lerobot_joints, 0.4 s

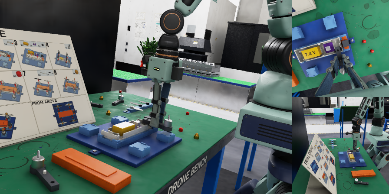R joints -39 17 -10 134 7 29 26, 322 166 62, 0 0 -100, -4 -100 0, 15. Torso joints 343. Base. Camera -10 855 287, 47 -86 -21, -85 -50 13
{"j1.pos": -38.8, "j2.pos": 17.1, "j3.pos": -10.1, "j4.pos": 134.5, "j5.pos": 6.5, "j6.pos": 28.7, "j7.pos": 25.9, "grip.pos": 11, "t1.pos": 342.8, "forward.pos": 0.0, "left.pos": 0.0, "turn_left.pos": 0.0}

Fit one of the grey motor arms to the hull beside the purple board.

{"j1.pos": -38.8, "j2.pos": 17.4, "j3.pos": -9.9, "j4.pos": 134.4, "j5.pos": 6.5, "j6.pos": 28.4, "j7.pos": 25.7, "grip.pos": 7, "t1.pos": 342.8, "forward.pos": -0.1, "left.pos": -0.2, "turn_left.pos": 0.0}
